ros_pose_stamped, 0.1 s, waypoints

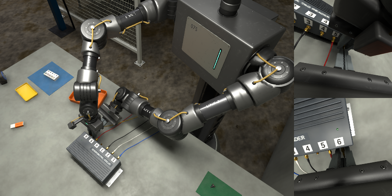R 631 -118 895, 18 5 -98, 29 -96 0, 15. L 603 -125 899, 87 12 -48, 27 -93 26, 2. Base. Camera 668 384 1786, -34 -48 -81, -82 58 0
right_pose: {position: {x: 0.6314, y: -0.1179, z: 0.8953}, orientation: {x: -0.985, y: -0.144, z: -0.091, w: 0.013}}
right_gripper: {position: 0.0146}
left_pose: {position: {x: 0.6031, y: -0.1247, z: 0.8985}, orientation: {x: 0.840, y: 0.185, z: 0.508, w: 0.041}}
left_gripper: {position: 0.0015}
base: {forward: 0.0000, left: 0.0000, turn_left: 0.000}

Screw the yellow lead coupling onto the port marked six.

right_pose: {position: {x: 0.6316, y: -0.1166, z: 0.8968}, orientation: {x: -0.971, y: -0.156, z: -0.114, w: -0.137}}
right_gripper: {position: 0.0137}
left_pose: {position: {x: 0.6031, y: -0.1241, z: 0.8987}, orientation: {x: 0.840, y: 0.188, z: 0.507, w: 0.044}}
left_gripper: {position: 0.0003}
base: {forward: 0.0000, left: 0.0000, turn_left: 0.001}
